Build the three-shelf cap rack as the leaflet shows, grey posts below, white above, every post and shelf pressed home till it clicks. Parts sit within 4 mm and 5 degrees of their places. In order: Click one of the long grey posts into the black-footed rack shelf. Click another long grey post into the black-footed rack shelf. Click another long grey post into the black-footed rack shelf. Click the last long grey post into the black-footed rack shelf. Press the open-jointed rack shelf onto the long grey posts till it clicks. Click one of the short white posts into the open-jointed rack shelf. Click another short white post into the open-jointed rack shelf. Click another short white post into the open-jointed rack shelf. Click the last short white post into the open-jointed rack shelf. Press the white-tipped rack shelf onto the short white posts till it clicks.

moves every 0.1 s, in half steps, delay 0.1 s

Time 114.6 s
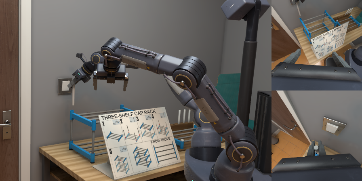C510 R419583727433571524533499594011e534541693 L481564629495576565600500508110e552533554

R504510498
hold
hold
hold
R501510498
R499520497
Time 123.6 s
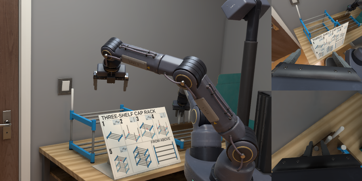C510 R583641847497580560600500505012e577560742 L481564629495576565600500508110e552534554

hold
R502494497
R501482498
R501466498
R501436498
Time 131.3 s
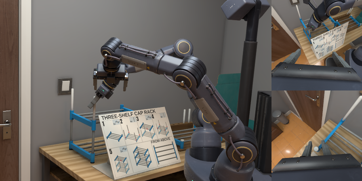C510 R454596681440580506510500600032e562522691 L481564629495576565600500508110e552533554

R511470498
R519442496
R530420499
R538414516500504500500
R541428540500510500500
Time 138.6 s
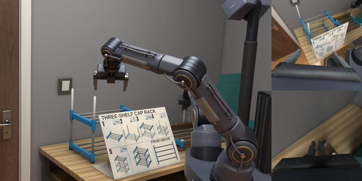C510 R592629854496577564600500506011e583560743 L481564629495576565600500508110e552534554

R437436450500510500500
R422456440500512500500
R417468434500514500500
R415466432500514500500
R420464429500514500500
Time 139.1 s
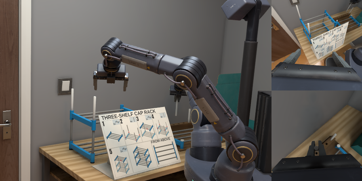C510 R573614840503576564600500496011e567542726 L481564629495576565600500508110e552534554

R423466425500516500500
R427466423500516500500
R427464419500516500500
R434464416500514500500
R434464412500514500500
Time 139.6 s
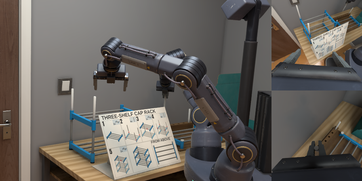C510 R555606822511576564599500484011e556534711 L481564629495576565600500508110e552533554

R441464409500516500500
R445464407500516500500
R450464403500514500500
R457466400498514499500
R462466396498516499500
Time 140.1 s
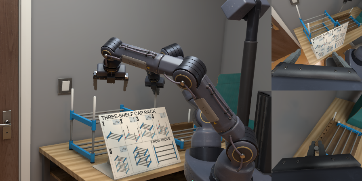C510 R538596796519576562595500470011e549527686 L481564629495576565600500508110e552533554

R466464394500516500500
R471466393500514500500
R475466391500514500500e505492421
R480466387498516499500
R485466388498516499500
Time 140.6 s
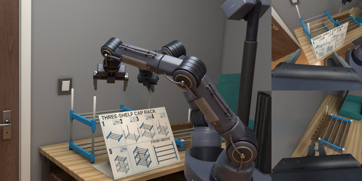C510 R531588772527576559591501458011e550524669 L481564629495576565600500508110e552533554

R487466387498514499500
R489470386500514500500
R490484394500512500500
R492500409498510499500
R495518443498508499500
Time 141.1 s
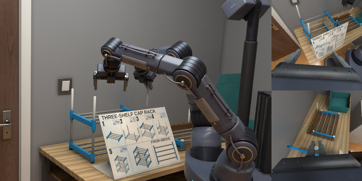C510 R527581741534576555584501446011e554525645 L481564629495576565600500508110e552533554

R499526477
R501520496
hold
hold
R503498499
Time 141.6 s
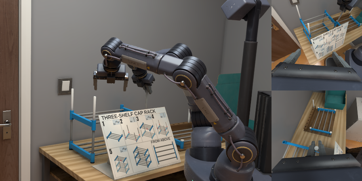C510 R526585736536576554583500444011e552526643 L481564629495576565600500508110e552533554

hold
hold
hold
R502500501
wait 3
R506506499
R507516497
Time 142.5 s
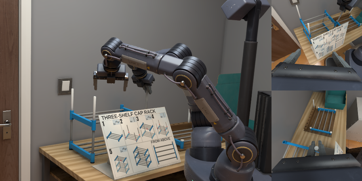C510 R526585736536576554583500444011e552526643 L481564629495576565600500508110e552533554

R507520497
R504520498
R503524499
R503528499
R503530499
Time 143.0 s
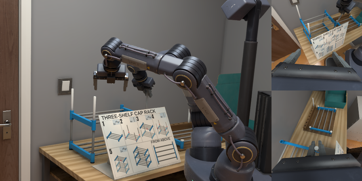C510 R527591736536576554583500444011e550528643 L481564629495576565600500508110e552533554

R503526499
R503524499
R503526499
R503528499
hold
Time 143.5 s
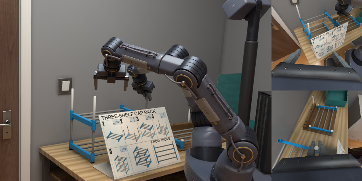C510 R527594736536576554583501444011e549528643 L481564628495575565600500508110e552533554

R504522501
R504518501
R504512501
R504508501
R504506501
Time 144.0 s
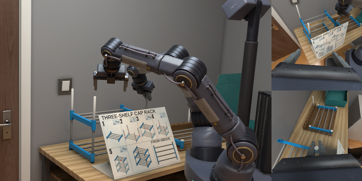C510 R527594736536576554583500444011e549528643 L481564629495576565600500508110e552534554

hold
hold
R504506498500500500521
hold
hold
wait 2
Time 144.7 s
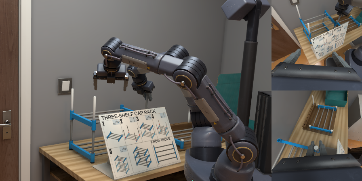C510 R527595736536577553583500444029e549529643 L481564629495576565600500508110e552534554

hold
R503496499
R503486499
R502470501
R503442499
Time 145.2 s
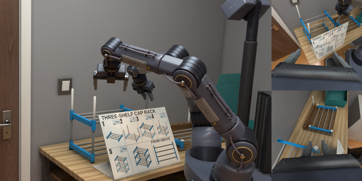C510 R527592736536577553583500444032e550528643 L481564629495576565600500508110e552533554

R504424505
R510438538500496500500
R517470575501492498500
R521500597503490499500
R521518604503488499500e491490574
